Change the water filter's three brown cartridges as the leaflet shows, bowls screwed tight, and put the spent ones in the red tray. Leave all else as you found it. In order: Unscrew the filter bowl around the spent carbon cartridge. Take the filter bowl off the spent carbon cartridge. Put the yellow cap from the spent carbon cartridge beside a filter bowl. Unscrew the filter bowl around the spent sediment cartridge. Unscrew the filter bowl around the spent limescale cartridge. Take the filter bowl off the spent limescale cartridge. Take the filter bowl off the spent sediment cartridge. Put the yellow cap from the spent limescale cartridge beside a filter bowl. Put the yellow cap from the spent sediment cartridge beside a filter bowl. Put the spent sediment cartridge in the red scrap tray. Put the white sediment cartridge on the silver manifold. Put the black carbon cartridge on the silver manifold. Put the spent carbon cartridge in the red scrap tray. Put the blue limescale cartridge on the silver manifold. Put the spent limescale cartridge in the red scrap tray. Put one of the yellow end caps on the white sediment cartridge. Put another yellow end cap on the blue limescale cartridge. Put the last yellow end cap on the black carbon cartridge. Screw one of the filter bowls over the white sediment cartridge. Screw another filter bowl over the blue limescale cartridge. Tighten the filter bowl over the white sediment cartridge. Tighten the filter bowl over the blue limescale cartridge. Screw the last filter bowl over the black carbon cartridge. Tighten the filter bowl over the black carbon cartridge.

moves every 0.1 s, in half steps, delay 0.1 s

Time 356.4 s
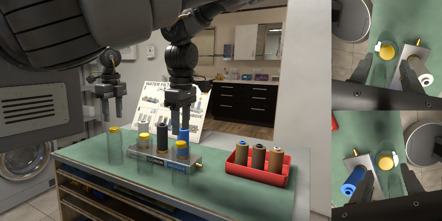C513 R506555406500600500446500416050e542460364 L447555444500600500554500584050e415461489

hold
L498500499
hold
hold
R502524501 L500524500
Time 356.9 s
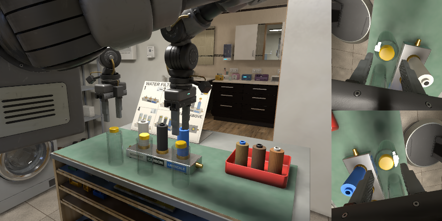C513 R506555407500600500446500416050e542461364 L447555444500600500554500584050e415461489

R502546501 L500546500
R502554501 L500552500
R501542502 L502542501
R500524500 L500526500
hold
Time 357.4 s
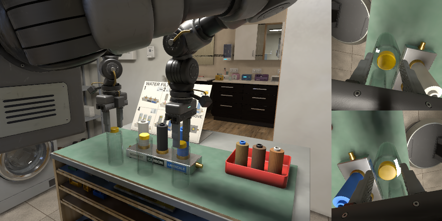C513 R506566407499600500446500416050e543469366 L447566444500600500554500584050e418470490

hold
R498500499500500500473 L498498499500500500474
L500500500
hold
R500500500
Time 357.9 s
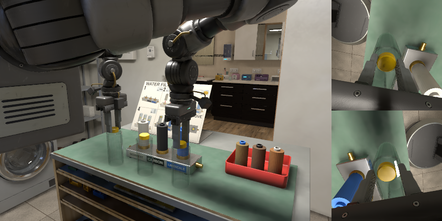C513 R506566407500600500446500416033e543469367 L447566444500600500554500584033e418470490

hold
hold
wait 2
R499472502 L502472501
R501444511e491452495 L509444506e482448497
R506434539 L533434524e483442493
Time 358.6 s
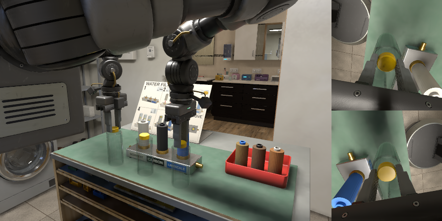C513 R506562407499600500446500416033e543464366 L447562444500600500554500584033e416465489

R508444571 L560446539e492458492
R512468601 L584468556e507482489
R516488614 L596490566e520498487
R516502600 L586502559e527506485
R510502577 L565502545
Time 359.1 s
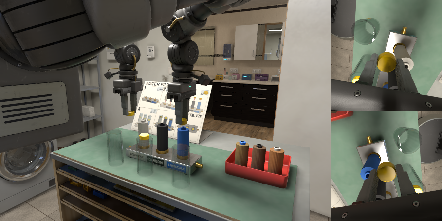C513 R509553429499600499446499416033e532460379 L465553456499600499554501584033e419460486

R503500540 L535498522
hold
hold
R500500500
hold
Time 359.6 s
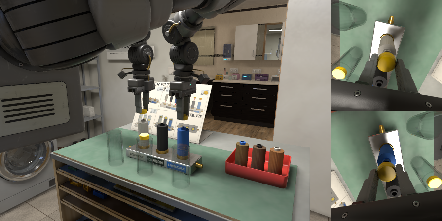C513 R510553436500600500446500416033e530461382 L472553460500600500554500584033e421461485

hold
hold
R499522498 L498524499
R499546498 L498546499
R500550500 L500550500
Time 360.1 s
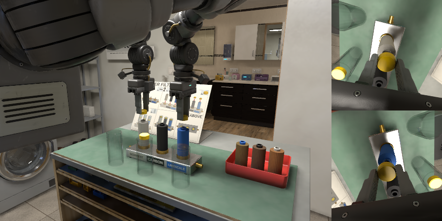C513 R510556436500600500446500416033e530464383 L472556460500600500554500584033e422464485

R501534502500500500517 L504534501500500500517
R500518500 L502518501
R499506498
hold
hold
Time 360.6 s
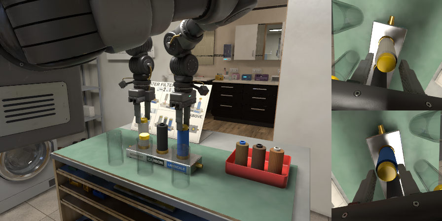C513 R510562436500600500446500416050e531468384 L472562461500600500554500584050e423468486

L500500500
hold
hold
hold
hold
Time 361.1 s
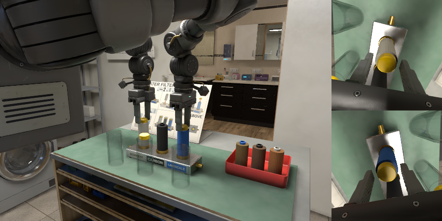C513 R510562436500600500446500416050e531468384 L472562461500600500554500584050e422468486

R500486500500478500522 L500486500
R500472500500454500500 L501472498
R501450496500426500500e491448489 L501458490
R505438489501406498500e488434482 L502454478
R515436475501394498500e497430466 L504464455
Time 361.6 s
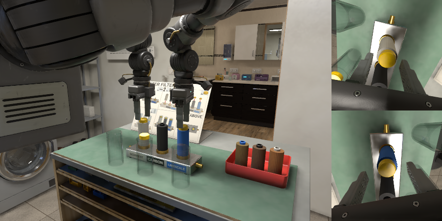C513 R510555436500600500483500402072e529458382 L472556459500600500554500584050e422463485

R524446459500394500500e506438454 L507482436
R534464445499394502500e517450445 L510496426500500500500
R540482438500394500500e522462442 L513498421
R541494434500394500500e524472442 L511500420
R538496436500394500500e531486440 L509500422
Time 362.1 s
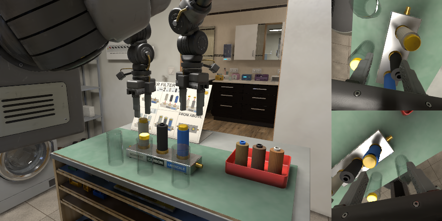C513 R518545424500600500571500430072e533446368 L475552442500600500554500584050e431461476

R538498436500394500500e533498439 L507502427
R535500439500396500500e532506443 L508502434
R530500452498416499500e529512454 L506510454
R522500467498438499500 L502518476
R509502484500466500500 L500516494
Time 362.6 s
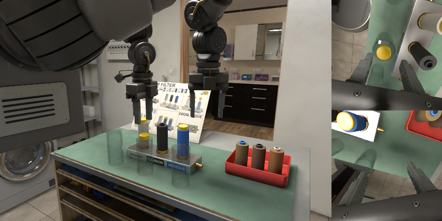C513 R527545409500600500600500508072e541447355 L476554426500600501554500584050e439463468

R501500498 L498506499
R499498502500498500500
hold
hold
R500500500
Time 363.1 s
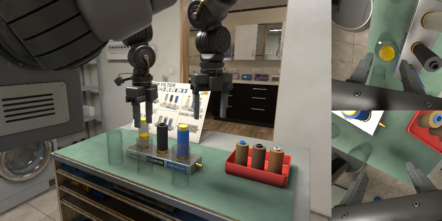C513 R527545408500600500598500518072e541447354 L476555425500600500554500584050e439463468

hold
L499512502
L501536502
L502550501e511532499
L502548501e508530500
